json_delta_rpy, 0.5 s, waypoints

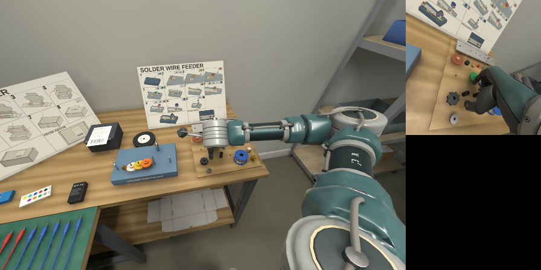R 460 -293 57, 0 0 -100, 75 -66 0, 30, tips 15 16 124, 15 78 125, 6 44 74, -10 40 66, -21 39 59. Base. Head -31 44. Camera 123 -47 552, 61 -37 -70, -52 -86 0

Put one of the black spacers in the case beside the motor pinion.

{"arm": {"position": {"x": 0.4, "y": -0.6, "z": -22.6}, "grip": 0.20, "thumb": {"thumb_x": 1.1, "thumb_y": 9.4, "thumb_z": -1.0}, "index": {"index_x": 1.1, "index_y": -11.0, "index_z": -1.0}, "middle": {"middle_x": -0.7, "middle_y": 0.1, "middle_z": -0.5}, "ring": {"ring_x": 0.0, "ring_y": -0.3, "ring_z": -0.1}, "little": {"little_x": 0.3, "little_y": 0.0, "little_z": 0.1}}, "base": {"forward": -0.1, "left": -0.2, "turn_left": 0.0}, "head": {"pan": 0.1, "tilt": 0.0}}
